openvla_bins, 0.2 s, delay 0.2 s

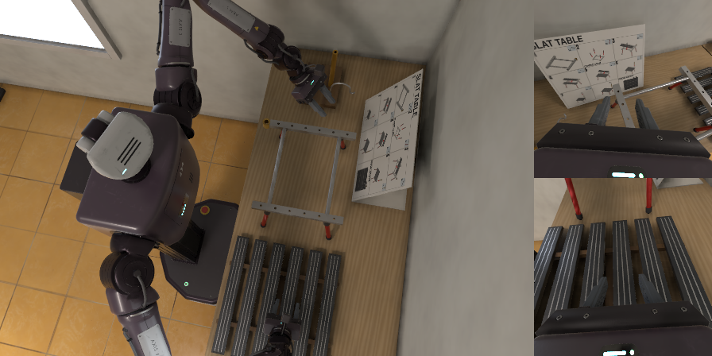R 67 422 1421, 19 -43 88, 98 17 -13, 56. L 189 -225 1356, 63 59 50, -56 79 -23, 45. Base. Camera 1541, -6 -32 -95

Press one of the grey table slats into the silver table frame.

128 128 131 128 128 128 129 128 128 128 128 128 128 103 128 128 128
